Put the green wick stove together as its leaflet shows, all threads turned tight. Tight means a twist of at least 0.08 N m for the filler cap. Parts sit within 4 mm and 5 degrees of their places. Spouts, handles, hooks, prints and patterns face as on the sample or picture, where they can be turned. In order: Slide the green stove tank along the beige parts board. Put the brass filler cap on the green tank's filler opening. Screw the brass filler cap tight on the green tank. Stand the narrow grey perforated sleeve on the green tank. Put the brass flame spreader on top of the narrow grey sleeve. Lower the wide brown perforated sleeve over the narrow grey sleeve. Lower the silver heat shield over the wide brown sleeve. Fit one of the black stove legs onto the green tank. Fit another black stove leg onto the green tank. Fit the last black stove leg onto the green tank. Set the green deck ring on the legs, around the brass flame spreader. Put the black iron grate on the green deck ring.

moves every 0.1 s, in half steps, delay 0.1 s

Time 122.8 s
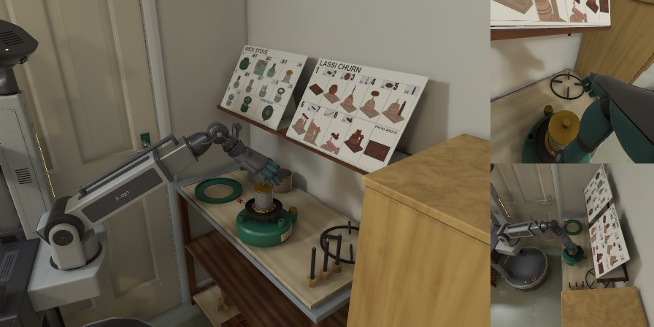C526 R512650533521590537587501450093t514464607i520629600m504625608r486623606l467617586e454615518

R504504506t500503501i501494505m500497504r500498502l503496505
R510508520502496500500t500507505i500490509m500491509r500493506l503491510
R519514538502494500500t500508508i500488511m500489510r500489509l503490511
R525522552502492498500t500510508i500488509m500489508r500490508l502491508
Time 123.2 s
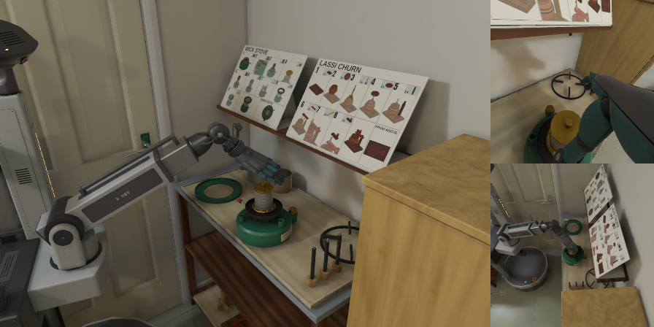C526 R512651535520590538587501451093t515466607i521625604m504626609r488626605l470618585e454616519

R529530566504492498500t500511507i500494504m500494504r500491507l501497503
R533538576504490498500t500505503i500494504m500495504r500497503l500497502
R535546580504490496500t500502501m500496503r500497502l500499501
R531554580506490494500t500500499i500497502m500497502
